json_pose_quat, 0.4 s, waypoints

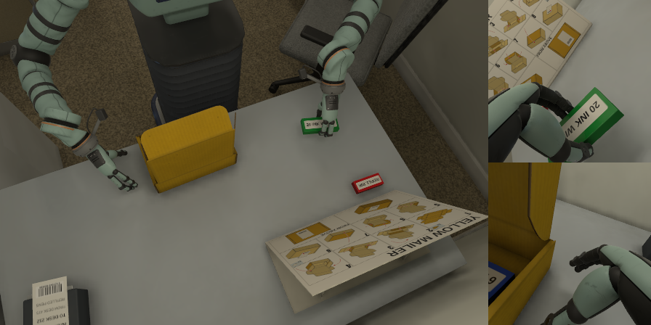R 438 -302 865, 0 50 -87, 100 -1 0, 81, tips 13 -11 103, 18 89 104, 4 90 105. L 494 250 873, 0 0 -100, -97 24 0, 41, tips 12 -10 104, 18 -63 105, 4 -64 105. Base. Camera 844 -183 1760, -33 19 -93, 36 93 6
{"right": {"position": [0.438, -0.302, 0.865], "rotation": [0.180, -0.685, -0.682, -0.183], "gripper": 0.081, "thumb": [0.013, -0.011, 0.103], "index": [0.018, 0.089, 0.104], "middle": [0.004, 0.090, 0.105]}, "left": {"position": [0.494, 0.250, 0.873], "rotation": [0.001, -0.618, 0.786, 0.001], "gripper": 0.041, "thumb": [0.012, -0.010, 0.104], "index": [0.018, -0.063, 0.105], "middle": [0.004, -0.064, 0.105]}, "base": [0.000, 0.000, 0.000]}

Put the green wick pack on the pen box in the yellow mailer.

{"right": {"thumb": [0.013, -0.011, 0.104], "middle": [0.003, 0.090, 0.106]}, "left": {"position": [0.413, 0.116, 0.903], "rotation": [0.000, -0.601, 0.799, -0.001], "gripper": 0.026, "thumb": [0.013, -0.019, 0.103], "index": [0.017, -0.058, 0.104], "middle": [0.004, -0.062, 0.104]}}
